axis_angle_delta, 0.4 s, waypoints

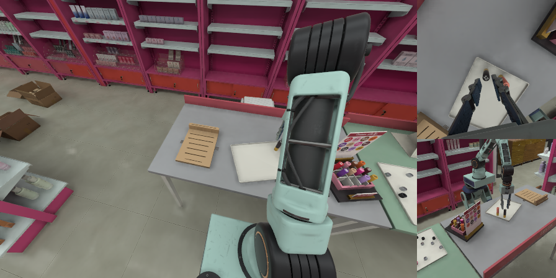R 533 -123 112, 0 -1 -100, -49 -87 1, 31. Base. Camera -5 151 673, 62 14 -77, 22 -98 0

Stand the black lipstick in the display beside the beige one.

position: 0.0 0.0 -3.1
